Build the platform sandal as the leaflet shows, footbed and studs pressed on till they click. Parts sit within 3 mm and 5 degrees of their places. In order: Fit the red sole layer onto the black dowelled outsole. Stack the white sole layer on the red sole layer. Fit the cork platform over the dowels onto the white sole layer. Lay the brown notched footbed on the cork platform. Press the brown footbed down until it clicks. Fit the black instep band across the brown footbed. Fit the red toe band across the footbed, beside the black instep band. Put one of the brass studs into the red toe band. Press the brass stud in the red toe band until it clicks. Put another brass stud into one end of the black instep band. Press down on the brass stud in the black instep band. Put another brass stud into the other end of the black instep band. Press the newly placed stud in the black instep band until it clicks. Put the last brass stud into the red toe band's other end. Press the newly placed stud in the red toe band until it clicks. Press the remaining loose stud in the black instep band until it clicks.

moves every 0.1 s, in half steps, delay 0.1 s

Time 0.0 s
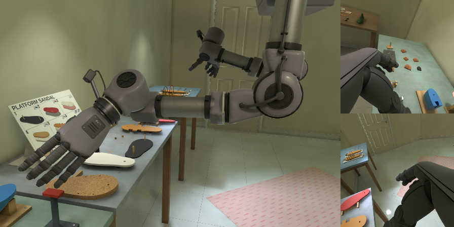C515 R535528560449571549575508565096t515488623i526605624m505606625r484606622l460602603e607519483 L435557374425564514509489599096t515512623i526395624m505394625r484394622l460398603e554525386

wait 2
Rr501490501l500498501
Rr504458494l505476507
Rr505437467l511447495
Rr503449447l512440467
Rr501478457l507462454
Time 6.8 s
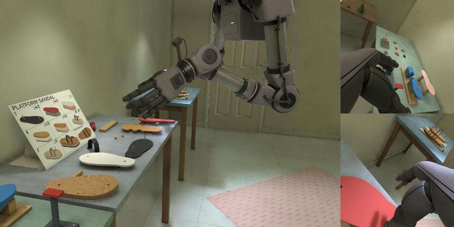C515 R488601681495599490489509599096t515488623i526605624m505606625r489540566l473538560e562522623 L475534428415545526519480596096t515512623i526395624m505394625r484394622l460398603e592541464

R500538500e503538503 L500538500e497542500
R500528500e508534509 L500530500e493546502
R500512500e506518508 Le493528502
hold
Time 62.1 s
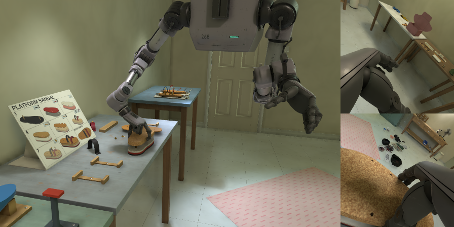C515 R463616563505600501597495477089t515494625i525600625m505596625r488543556l472540551e465520621 L580544420434545440427480565096t515512623i526395624m505394625r484394622l460398603e607551538

R498502499
R500506500t504552498
R500508500
R500508500
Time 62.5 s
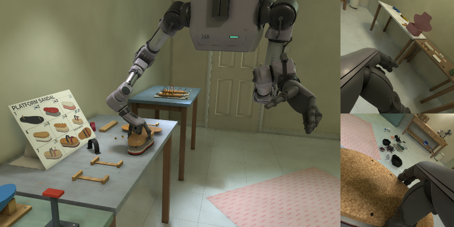C515 R462616563505600501597495478089t515494625i525600625m505596625r488543556l472540551e466521621 L580544420434545440427480565096t515512623i526395624m505394625r484394622l460398603e607551538

R500510500
R502516501
R502524501
R501526498
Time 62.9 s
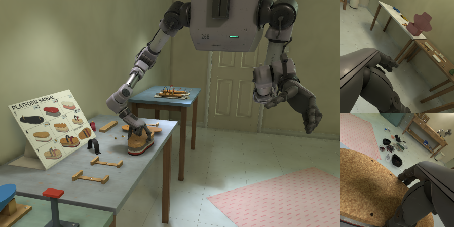C515 R463619563505600501597495478089t514494625i525600626m505595625r488543556l472540551e468523620 L580544420434545440427480565096t515512623i526395624m505394625r484394622l460398603e607551538

R500518500
hold
R498502499
hold
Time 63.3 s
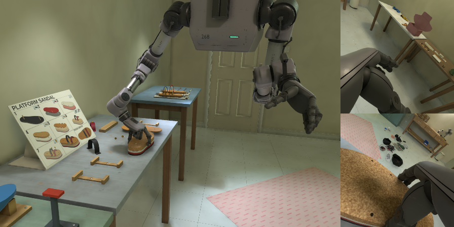C515 R463623563505600500597495478089t514494624i525600626m505595625r488543556l472540551e471527618 L580544420434545440426480565096t515512623i526395624m505394625r484394622l460398603e607551538

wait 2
Rt501526503i499485503m500485500
Rt501500500i500499500m500499500
Rt500499500i500501500m500501500
hold
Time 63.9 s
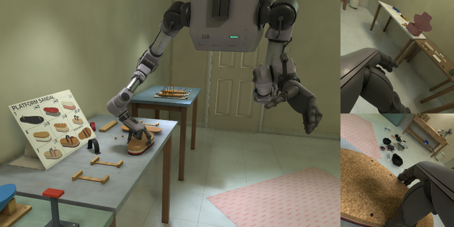C515 R463623563505600501597495478093t515491624i526601625m505596625r488543556l472540551e471527618 L580544420434545440427480565096t515512623i526395624m505394625r484394622l460398603e607551538

R500500500m500501500
Rt500502500i500499500
Rt500499500i500502500m500505500
Rm500510500r500498505l500498504
Rt500498500i500503500m500508500r500497506l501497505
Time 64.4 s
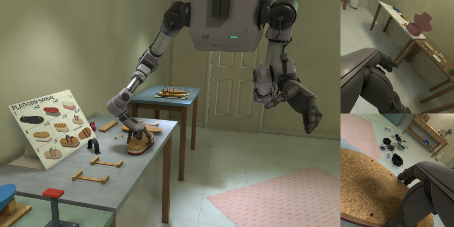C515 R463623563505600501597495478096t515489623i526605624m505600625r488543556l472540551e471527618 L580544420434545440427480565096t515512623i526395624m505394625r484394622l460398603e607551538

Ri500501500r500497507l501498506
Rr500499505l500499505
Rt501501500i500499500r500500504
R500494500
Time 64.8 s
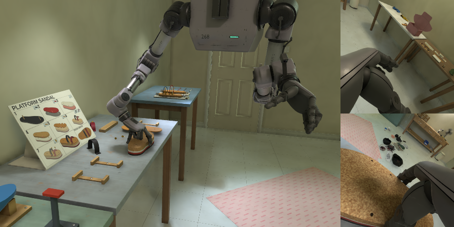C515 R462623563505600501597495478096t514487623i526606624m505607625r489540564l473537558e471528618 L580544420434545440427480565096t515512623i526395624m505394625r484394622l460398603e607551538

R500482500
R500468500
R499458502
R499460502
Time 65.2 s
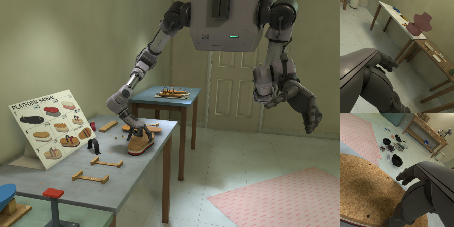C515 R463618563505600501597495478096t515488623i526605624m505607625r489540566l473537559e468524620 L580544420434545440427480565096t515512623i526395624m505394625r484394622l460398603e607551538

R499466502
R500480500
R501490498
hold
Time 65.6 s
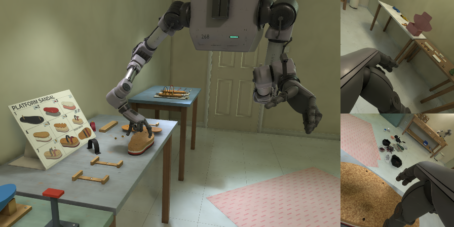C515 R462612563505600501597495478096t515488623i526605624m505607625r489540566l473537559e462516622 L580544420434545440427480565096t515512623i526395624m505394625r484394622l460398603e607551538

hold
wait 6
B499501499
B493503496
B483507492
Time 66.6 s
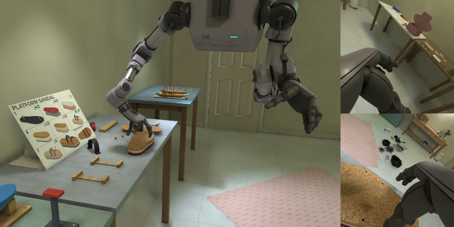C515 R462612563505600501597495478096t515488623i526605624m505607625r489540566l473537559e462515622 L580544420434545440427480565096t515512623i526395624m505394625r484394622l460398603e608551538

B472511486
B462516481
B454520477
B447523474
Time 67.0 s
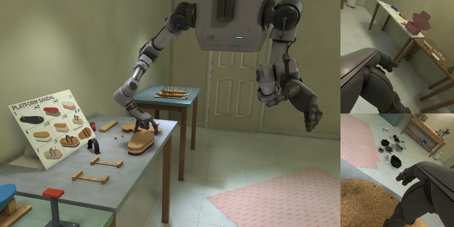C515 R472612574505600500597495474096t515488623i526605624m505607625r489540566l473537559e473515633 L584544426432545442429480567096t515512623i526395624m505394625r484394622l460398603e616551544

B442525471
B438527468
B439527469
B440527469
